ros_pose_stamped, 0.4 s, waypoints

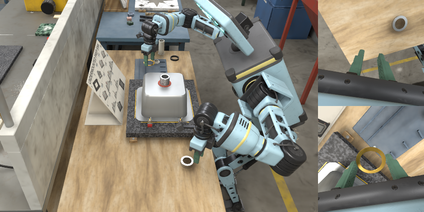R 550 -283 148, 0 -1 -100, -50 -86 1, 65. L 371 486 191, 0 0 -100, -53 -85 0, 31. Base. Camera 580 1259 1076, -5 -77 -63, -100 4 3
right_pose: {position: {x: 0.5499, y: -0.2826, z: 0.1477}, orientation: {x: 0.965, y: -0.261, z: 0.004, w: 0.005}}
right_gripper: {position: 0.0647}
left_pose: {position: {x: 0.3713, y: 0.4856, z: 0.1910}, orientation: {x: 0.962, y: -0.274, z: 0.002, w: 0.000}}
left_gripper: {position: 0.0310}
base: {forward: 0.0000, left: 0.0000, turn_left: 0.000}

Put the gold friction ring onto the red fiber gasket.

right_pose: {position: {x: 0.5181, y: -0.1634, z: 0.2239}, orientation: {x: 0.966, y: -0.260, z: 0.000, w: 0.006}}
right_gripper: {position: 0.0578}
left_pose: {position: {x: 0.3710, y: 0.4856, z: 0.1903}, orientation: {x: 0.962, y: -0.274, z: 0.002, w: 0.000}}
base: {forward: 0.0001, left: -0.0001, turn_left: 0.000}
